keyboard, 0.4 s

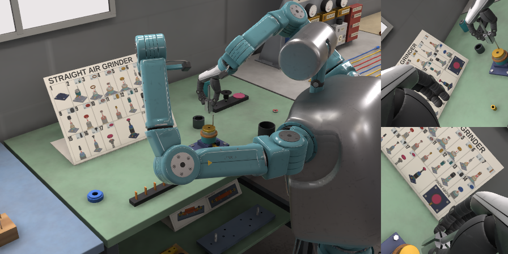R 54 682 1431, 0 100 0, -77 0 64, 19, tips 15 30 124, 24 64 126, 7 65 125. L -101 570 1185, 0 100 0, 18 0 -98, 56, tips 15 -12 124, 21 -82 125, 4 -83 125. Base. Camera 861, -1 48 88, 100 1 0

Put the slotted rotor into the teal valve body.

R> f36 s1 e1 x15
